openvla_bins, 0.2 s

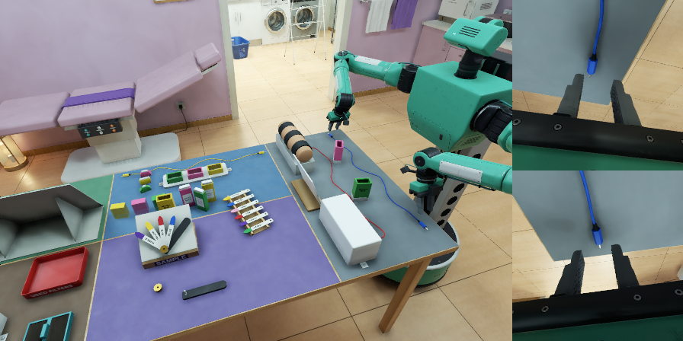R 434 -241 1599, -5 53 85, -95 24 -20, 35. L 654 150 1101, 16 93 33, 95 -24 22, 35. Base. Camera 1732, -5 -77 -63

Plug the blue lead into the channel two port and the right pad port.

129 133 133 128 128 129 80 128 134 132 128 128 128 80 128 128 128
